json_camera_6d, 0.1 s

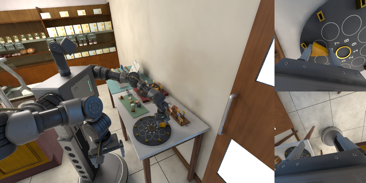R -122 301 557, 10 86 50, -93 25 -25, 110. L 203 276 1035, 10 86 51, -98 16 -9, 52. Base. Camera 1667, -9 -86 -50
{"right": {"position": [-0.122, 0.301, 0.557], "rotation": [0.341, 0.442, -0.830, -0.935, 0.251, -0.251], "gripper": 0.110}, "left": {"position": [0.203, 0.276, 1.035], "rotation": [0.156, 0.488, -0.858, -0.983, 0.162, -0.087], "gripper": 0.052}, "base": [0.000, 0.000, 0.000]}

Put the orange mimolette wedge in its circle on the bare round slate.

{"right": {"position": [-0.122, 0.301, 0.557], "rotation": [0.343, 0.443, -0.828, -0.934, 0.252, -0.252], "gripper": 0.110}, "left": {"position": [0.204, 0.279, 1.037], "rotation": [0.156, 0.485, -0.861, -0.983, 0.162, -0.088], "gripper": 0.050}, "base": [0.000, 0.000, 0.000]}
